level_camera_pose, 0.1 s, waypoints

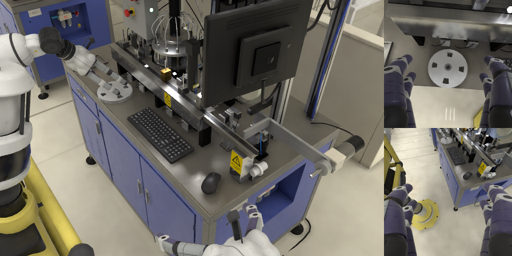R 49 750 459, -31 60 74, 92 1 38, 202, tips 29 -117 235, 29 116 235, -29 116 235, -29 -116 235. L -408 940 1437, 49 77 40, 65 -3 -76, 202, tips 29 117 235, 29 -117 235, -29 -117 235, -29 117 235. Camera 1048, 1 66 75, 100 -1 0
R512688365469560574592501538202t500500500i500500500m500500500r500500500 L398735609549577540565497424202t500500500i500500500m500500500r500500500

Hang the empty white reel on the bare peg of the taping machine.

R514688363469560574592501538202 L394740619539578548577500437202
